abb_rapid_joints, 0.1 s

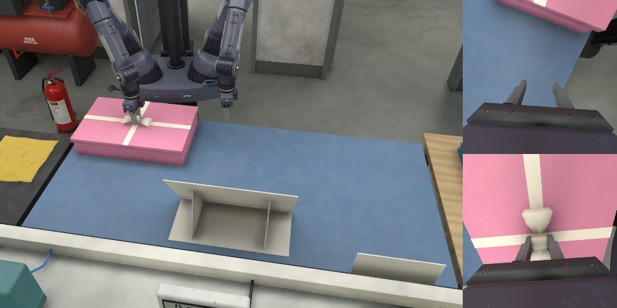R joints -15 31 -4 126 -34 32 -36, 352 -146 109, 0 0 -100, -98 20 0, 32. L joints -4 20 -7 120 -27 41 -71, 378 235 152, 1 -1 -100, -100 -3 0, 55. Torso joints 558. Base. Camera 1746 210 1213, -73 3 -69, 3 100 0
T_ROB_R: MoveAbsJ [-15.3,30.8,-4.2,126.0,-34.3,31.9,-36.5], vmax, fine, tool0;
T_ROB_R: g_MoveTo 31.6;
T_ROB_L: MoveAbsJ [-4.5,20.5,-7.4,120.4,-26.6,41.1,-70.6], vmax, fine, tool0;
T_ROB_L: g_MoveTo 55.2;
Set_torso [557.9];
Set_base [0.0,0.0,0.0];

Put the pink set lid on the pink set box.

T_ROB_R: MoveAbsJ [-15.4,31.3,-4.5,126.1,-34.6,31.4,-36.2], vmax, fine, tool0;
T_ROB_R: g_MoveTo 24.2;
